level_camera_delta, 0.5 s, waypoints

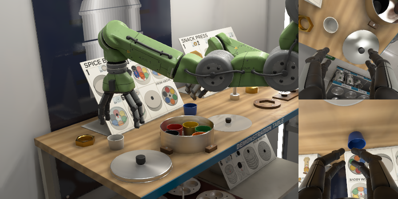R 162 478 1492, -33 85 41, -78 0 -62, 14, tips 18 -15 146, 18 15 147, -18 15 146, -18 -15 146. L -109 418 1087, 0 100 0, 93 0 -36, 100, tips 18 59 152, 18 -57 151, -18 -56 151, -18 58 151. Base. Camera 562, -2 31 95, 100 6 0

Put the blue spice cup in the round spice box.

R500500500500500500501i500500500m500500500r500500500 L500500500500500500526t500516495i500483495m500482495r500516495 B500500500
